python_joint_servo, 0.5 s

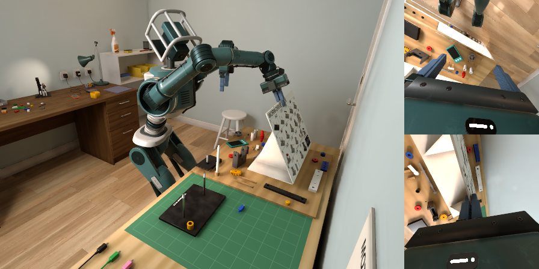R joints 132 13 -124 74 -72 71 -23, 601 -100 308, 47 -12 -87, 84 -22 49, 3. L joints 118 38 -76 121 -55 104 -90, 293 117 307, 0 0 -100, 0 100 0, 110. Torso joints 335. Base. Camera 553 -1200 637, -25 87 -42, 96 29 3
right.servo_j([2.303, 0.227, -2.159, 1.299, -1.251, 1.234, -0.406])
right.gripper.move(0.003)
left.servo_j([2.053, 0.668, -1.328, 2.105, -0.952, 1.810, -1.579])
left.gripper.move(0.110)
torso.move(0.335)
base.move(0.000, 0.000, 0.000)

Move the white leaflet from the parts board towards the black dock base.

right.servo_j([2.306, 0.228, -2.159, 1.304, -1.255, 1.231, -0.401])
right.gripper.move(0.004)
left.servo_j([2.053, 0.667, -1.328, 2.106, -0.951, 1.810, -1.578])
base.move(-0.017, -0.063, 0.000)
